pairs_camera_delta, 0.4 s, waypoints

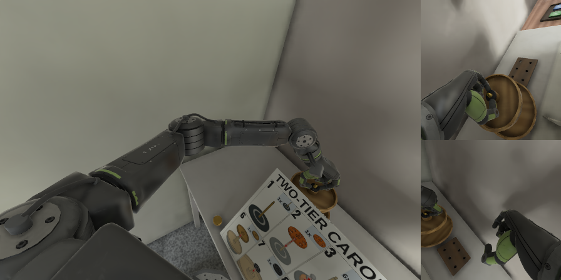R 497 170 307, -15 60 78, 63 -56 55, 26, tips 16 19 106, 17 75 108, 6 44 74, -10 40 66, -22 39 59. L 331 155 527, -1 78 62, -99 -10 11, 12, tips 17 -28 107, 17 -65 108, 7 -45 63, -10 -43 56, -22 -42 51. Base. Camera 641, 0 -71 -70

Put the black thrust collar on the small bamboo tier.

R: position x=+0 y=+0 z=+0 grip=-1 thumb thumb_x=+0 thumb_y=-1 thumb_z=+0 index index_x=+0 index_y=+0 index_z=+0 middle middle_x=+0 middle_y=+0 middle_z=+0 ring ring_x=+0 ring_y=+0 ring_z=+0 little little_x=+0 little_y=+0 little_z=+0 | L: position x=+0 y=-1 z=-1 grip=+4 thumb thumb_x=+0 thumb_y=+1 thumb_z=+0 index index_x=+0 index_y=-2 index_z=+0 middle middle_x=+0 middle_y=+0 middle_z=+0 ring ring_x=+0 ring_y=+0 ring_z=+0 little little_x=+0 little_y=+0 little_z=+0 | base forward=+0 left=+0 turn_left=+0.0
